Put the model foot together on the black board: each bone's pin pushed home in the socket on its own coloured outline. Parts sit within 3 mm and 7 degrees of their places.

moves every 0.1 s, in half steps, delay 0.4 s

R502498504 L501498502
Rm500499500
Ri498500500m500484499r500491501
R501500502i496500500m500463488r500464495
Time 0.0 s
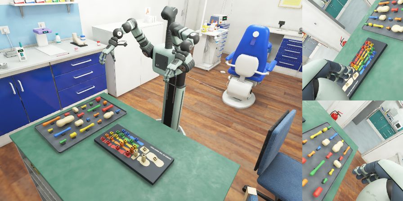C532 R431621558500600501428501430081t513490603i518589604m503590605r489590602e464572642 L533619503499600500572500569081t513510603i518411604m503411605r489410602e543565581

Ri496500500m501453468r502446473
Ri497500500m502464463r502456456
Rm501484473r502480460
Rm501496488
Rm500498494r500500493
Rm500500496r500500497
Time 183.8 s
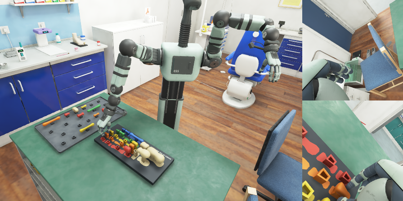C532 R442684451504600503434505425013t513522604i513557605m506537562r492534555e473571488 L646591463499600500496500600081t513510603i518411604m503411605r489410602e596537522

R448488552499536503500t500488500i500511500
R446496552499538503500i500508500
R446498552501540502500
R446498552501540502500
R448498552499538503500
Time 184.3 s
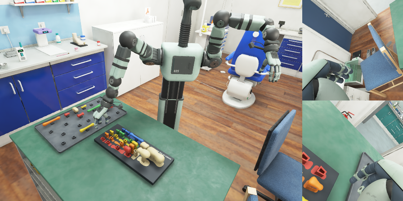C532 R433677460504600502419504441036t513506605i513573606m506537562r492534555e471564494 L647591463499600500496500600081t513510603i518411604m503411605r489410602e596537522

R448498553498538501500
R448498553500538500500
R446498554501538502500
R446498552501538502500
R448498553501538502500
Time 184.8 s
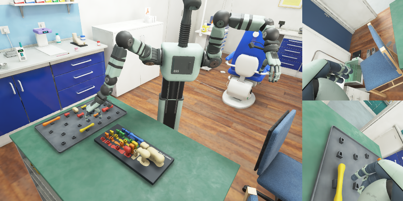C532 R418677473503600500404503473043t513501604i513577605m506537562r492534555e466565496 L646591463499600500496500600081t513510603i518411604m503411605r489410602e596537522

R448498552501538502500
R448498553501538502500
R448498553501538502500
R448498553501538502500
R448498552501538502500
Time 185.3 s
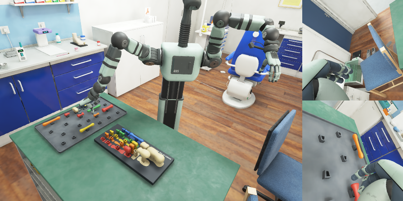C532 R402677488502600499401502512043t513501604i513577605m506537562r492534555e459567499 L646591463499600500496500600081t513510603i518411604m503411605r489410602e596537522

R448498553501538502500
R448498553501538502500
R449498551501536502500
R452500547500534500500
R467512535500524500500
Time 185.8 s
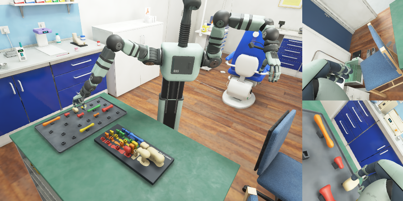C532 R389677501501600500410501543043t513501604i513577605m506537562r492534555e452572503 L646591463499600500496500600081t513510603i518411604m503411605r489410602e596537522

R484522519500512500500
R497516508
R502504504
hold
hold
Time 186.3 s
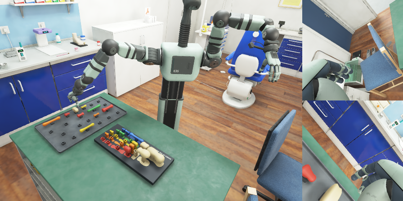C532 R378681511501600500424501565043t513501604i513577605m506537562r492534555e445580506 L646591463499600500496500600081t513510603i518411604m503411605r489410602e596537522

R503512501500502500500
R503524501
R503530503
R503530503
R503524501
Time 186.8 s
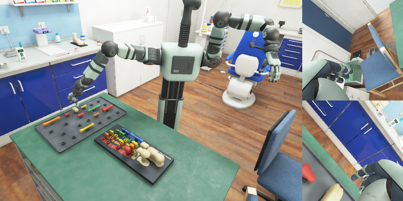C532 R378682511501600500424500565043t513501604i513577605m506537562r492534555e445582506 L647591463499600500496500600081t513510603i518411604m503411605r489410602e596537522

R501518502
R503510503
R503504503
hold
R501498502
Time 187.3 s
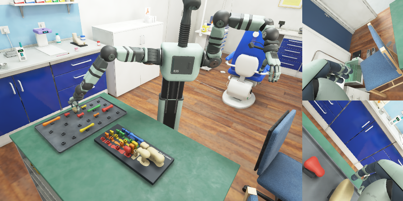C532 R379689511501600500424500565043t513501604i513577605m506537562r492534555e443588505 L646591463499600500496500600081t513510603i518411604m503411605r489410602e596537522

Rt500502500i500499500
Rt500505500i500496500
hold
Rt500505500i500496500
Rt500504500i500496500
Rt500504500i500496500
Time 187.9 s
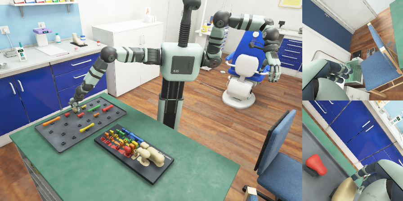C532 R379690511501600500424500565040t513504604i513575605m506537562r492534555e443589505 L646591463499600500496500600081t513510603i518411604m503411605r489410602e596537522

Ri500496500
Rt500504500i500495500
Rt500503500i500497500
Rt500508499i501492499m500500498r500500498
Rt500514499i501486499m500500497
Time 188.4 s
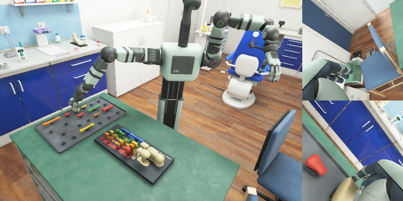C532 R379690511501600500424500565032t513509604i513570605m506537562r492534555e443589505 L646591463499600500496500600081t513510603i518411604m503411605r489410602e596537522

Rt501514499r500500497
Rt501516498i501485498m500500497
Rm500500497r500500498
Ri501484498r500500498
Rm500500497r500500498
hold
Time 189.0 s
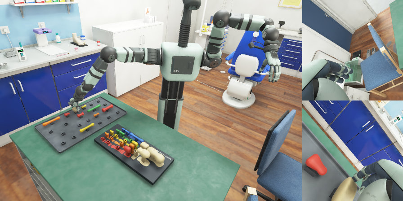C532 R379690511501600500424500565030t513510605i513568605m506537559r492534552e443589505 L646591463499600500496500600081t513510603i518411604m503411605r489410602e596537522

Rm500500498r500500498
R503492501m500500498
R503486501
R501480502m500501498r500501499
R503474503
R506454500500496500500
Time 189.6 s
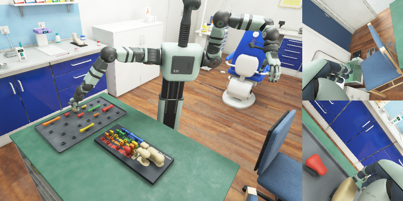C532 R379690511501600500424500565030t513510604i512568605m506537555r492534549e443588505 L646591463499600500496500600081t513510603i518411604m503411605r489410602e596537522

R512432493500488500500
R528418480500478500500r500501499
R548418463501472502500
R565430448501468502500
R575448439500468500500
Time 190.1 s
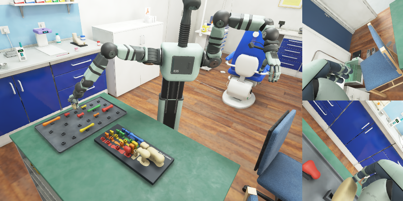C532 R379680510501600500421500562030t513510604i512568605m506538553r492535548e446579506 L646591463499600500496500600081t513510603i518411604m503411605r489410602e596537522

R581466433500466500500
R582480430500466500500
R584488431502468499500
R586492430500468500500
R587496428500466500500
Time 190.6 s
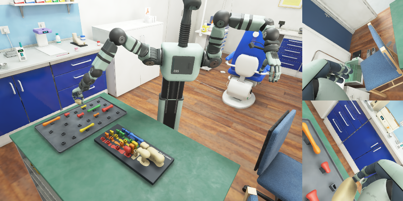C532 R396664495500600500407500537030t513510604i512568605m506538553r492536547e460561504 L647591463499600500496500600081t513510603i518411604m503411605r489410602e596537522

R587498428500466500500
R586498430500468500500
R586498430500468500500
R586500430499468498500
R585500429499466498500
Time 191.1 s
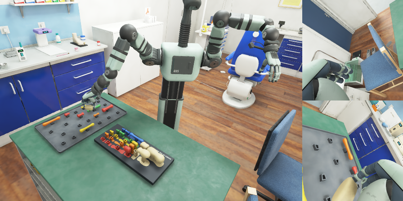C532 R421663474499600501400499504030t513510604i512568605m506538553r492536547e475556498 L646591463499600500496500600081t513510603i518411604m503411605r489410602e596537522

R585498429500466500500t500515498i502484498
R583498429498466501500
R584498431498468501500
R586498430500468500500
R585498429499466498500
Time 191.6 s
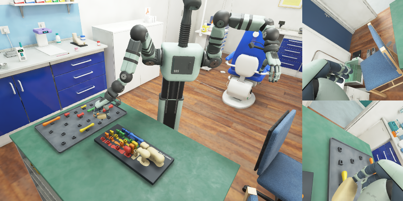C532 R443663454499600501404499473030t513510604i512568605m506538553r492536547e489556493 L647591463499600500496500600081t513510603i518411604m503411605r489410602e596537522

R583498429499466498500e546516486
R583498429500468500500
R584500431498468501500
R582504432497468499500
R576512437500468500500
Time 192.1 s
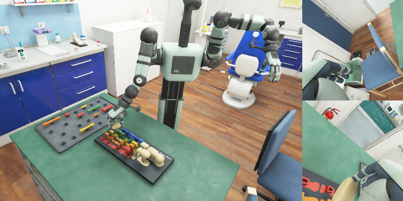C532 R465663435499600500416499445030t512511604i513568605m506538553r492536547e501558489 L647591463499600500496500600081t513510603i518411604m503411605r489410602e596537522

R561528449500472500500
R544542465497476499500
R523546482497486499500
R507540495500494500500
R501524502
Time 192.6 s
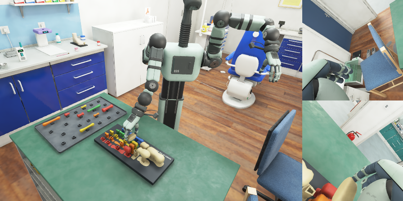C532 R484666419499600500433499426030t512511604i513568605m506538553r492536547e510565485 L647591463499600500496500600081t513510603i518411604m503411605r489410602e596537522

hold
hold
hold
hold
hold
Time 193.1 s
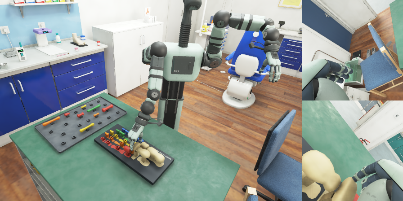C532 R487674417499600500438499421030t512511604i513568605m506538553r492536547e511572482 L647591463499600500496500600081t513510603i518411604m503411605r489410602e596537522

R496498502
hold
hold
R499500503
hold
hold
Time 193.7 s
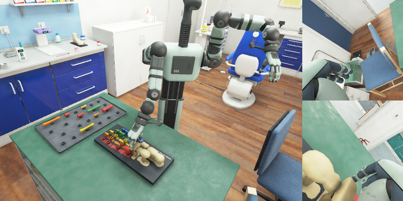C532 R487674417499600499438499421030t512511604i513568605m506538553r492536547e511572482 L647591463499600500496500600081t513510603i518411604m503411605r489410602e596537522

R500500504496502502500
R498502505
R498506505496502502500
R498506505
R502506504
R501504502
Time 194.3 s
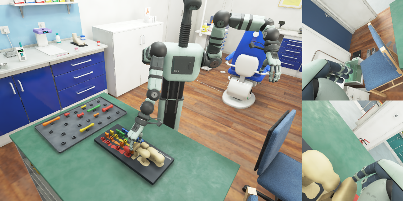C532 R486675417499600498437497422030t512511604i513568605m506538553r492536547e511572481 L647591463499600500496500600081t513510603i518411604m503411605r489410602e596537522

R501504502
R499504503
R499504503
R499504503
hold
